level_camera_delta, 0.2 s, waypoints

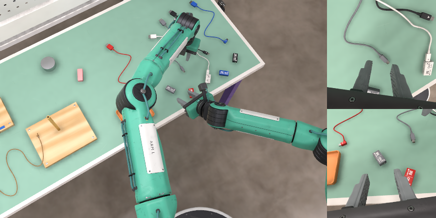R 131 1242 507, -47 66 58, 80 3 61, 44. L 123 1227 682, 2 100 -3, 94 -3 -35, 33. Camera 2162, 3 94 34, 100 -4 0

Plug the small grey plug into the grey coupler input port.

R491505512503486501500 L500509496502470501500
